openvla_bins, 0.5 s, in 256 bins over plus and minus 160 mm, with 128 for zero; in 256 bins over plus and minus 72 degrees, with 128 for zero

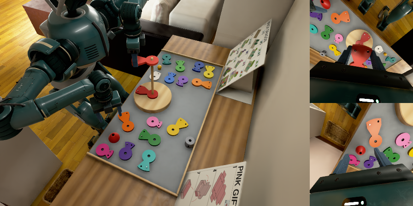R -191 56 851, 1 63 78, 93 -30 23, 74. L -83 -189 861, 1 63 77, -3 -77 63, 55. Base. Camera 1564, -1 -63 -78

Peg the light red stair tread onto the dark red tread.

128 128 128 128 128 128 171 129 171 180 128 128 128 105 128 128 128
